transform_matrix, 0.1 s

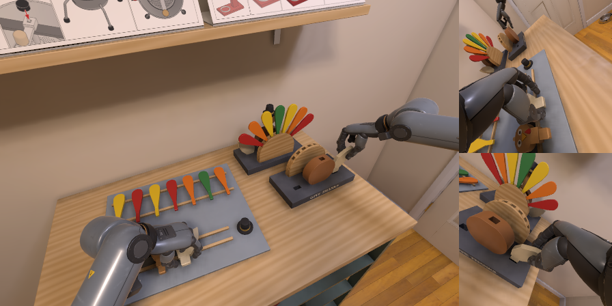R 604 -415 103, 3 12 -99, 99 16 5, 6, tips 17 34 124, 24 57 125, 6 56 125, -14 43 56. L 486 159 39, 4 0 -100, -25 97 -1, 21, tips 17 -21 124, 26 -72 125, 6 -43 75, -13 -41 67. Camera 195 109 592, 73 -22 -64, -33 -94 -5
right matrix: -0.163 0.986 0.029 0.604 0.980 0.158 0.124 -0.415 0.117 0.049 -0.992 0.103; gripper: 0.006; thumb: 0.017 0.034 0.124; index: 0.024 0.057 0.125; middle: 0.006 0.056 0.125; ring: -0.014 0.043 0.056
left matrix: -0.968 -0.247 0.041 0.486 -0.247 0.969 -0.004 0.159 -0.038 -0.014 -0.999 0.039; gripper: 0.021; thumb: 0.017 -0.021 0.124; index: 0.026 -0.072 0.125; middle: 0.006 -0.043 0.075; ring: -0.013 -0.041 0.067

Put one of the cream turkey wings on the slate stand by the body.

right matrix: -0.163 0.986 0.029 0.604 0.979 0.158 0.125 -0.415 0.118 0.049 -0.992 0.097; gripper: 0.000; thumb: 0.019 0.052 0.118; index: 0.023 0.049 0.122; middle: 0.006 0.045 0.120; ring: -0.013 0.043 0.056
left matrix: -0.968 -0.247 0.041 0.485 -0.247 0.969 -0.003 0.159 -0.039 -0.013 -0.999 0.035; gripper: 0.020; middle: 0.006 -0.044 0.074
